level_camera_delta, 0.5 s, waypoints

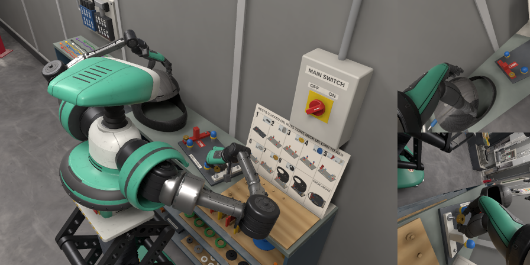R 75 1013 1041, 17 90 41, -93 1 36, 10, tips 15 30 124, 15 64 125, 7 45 63, -10 42 56, -22 42 51. L -185 784 1401, -1 100 0, -86 -1 -51, 96, tips 15 12 123, 21 -106 124, 4 -106 125, -13 -107 122, -28 -104 102. Base. Camera 1095, 0 62 78, 100 0 0

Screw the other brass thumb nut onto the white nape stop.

R494504503500497501490t501514496i502486496m500500500r500500500l501499500 L500500500 B500500500
